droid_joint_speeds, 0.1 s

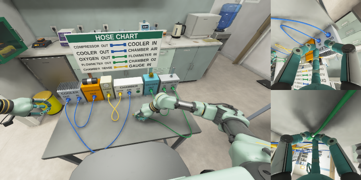R joints 49 44 -73 111 85 -62 -78, 447 -79 879, 14 57 -81, -91 40 12, 8, tips 0 -26 145, 5 2 147, -5 1 147. L joints 72 84 -80 106 106 -55 -73, 498 434 1028, 52 -29 -81, 33 94 -12, 18, tips 0 34 146, 7 -4 147, -7 -4 147. Torso joints 446. Base. Camera 106 -11 1485, 70 -11 -70, -15 -99 0

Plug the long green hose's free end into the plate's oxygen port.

[0.04, 0.00, 0.08, 0.26, -0.48, -0.22, 1.15, 0.82, 0.000, 0.000, 0.000, 0.000, 0.000, 0.000, 0.000, 0.000, 0.000, 0.00, 0.00, 0.00, 0.00, 0.00, 0.00, 0.00, 0.88, 0.000, 0.000, 0.000, 0.000, 0.000, 0.000, 0.000, 0.000, 0.000, 0.000, 0.000, 0.000, 0.00]
